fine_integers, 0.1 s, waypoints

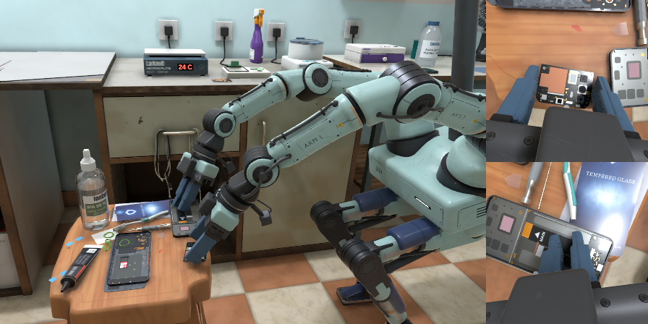R 635 1 512, 46 25 -85, 50 -87 2, 13. L 620 173 510, 55 -12 -83, -22 -98 0, 65. Camera 693 821 984, -23 -89 -40, -97 23 4
63475,104,51167,-28107,-7578,-7988,1348,62025,17309,51033,29239,-3236,9034,6482

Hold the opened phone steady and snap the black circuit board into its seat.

63424,114,50672,-28170,-7599,-7890,1347,62301,17489,51148,27758,-6947,8739,5700
